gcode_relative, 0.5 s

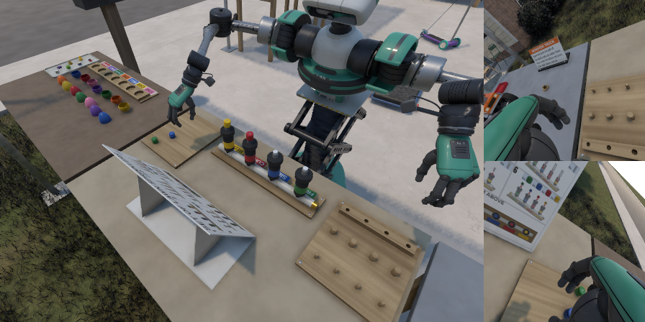R 598 -306 128, 0 -1 -100, 98 -19 0, 41, tips 15 19 124, 24 75 125, 6 75 125, -10 40 66, -22 39 60. L 458 455 219, 0 0 -100, -81 -58 0, 51, tips 15 -14 124, 24 -79 125, 7 -79 126, -10 -40 66, -21 -39 59. Base. Camera 991 375 699, -48 -48 -73, -67 74 -3

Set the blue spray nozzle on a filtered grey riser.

T1 G91 G1 X19.0 Y-80.9 Z-62.7 A-0.1 B0.4 C-9.6 S41.1
T2 G91 G1 X0.0 Y0.0 Z0.0 A0.0 B0.0 C0.0 S50.8
